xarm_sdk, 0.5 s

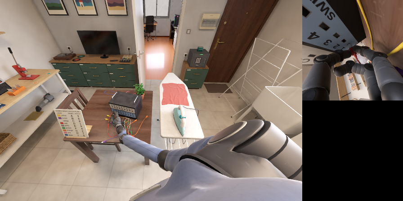R 985 -95 815, 100 0 -3, -2 64 -77, 0, tips 0 -14 169, 15 9 175, -15 -26 119. Base. Camera 126 -48 1731, 61 -39 -69, -54 -84 0
arm.set_servo_cartesian([984.5, -94.5, 815.4, -92.1, 39.6, -91.5])
arm.set_gripper_position(0)
arm.move_thumb(0.0, -14.0, 169.2)
arm.move_index(15.2, 9.1, 175.3)
arm.move_middle(-15.2, -25.5, 119.1)
base.move(0.0, 0.0, 0.0)

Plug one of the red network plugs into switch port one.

arm.set_servo_cartesian([983.9, -92.8, 815.3, -92.5, 39.2, -91.2])
arm.set_gripper_position(1)
arm.move_thumb(0.0, -5.6, 165.2)
arm.move_index(15.2, -8.2, 166.6)
arm.move_middle(-15.2, -25.0, 118.3)
base.move(0.0, 0.1, 0.0)
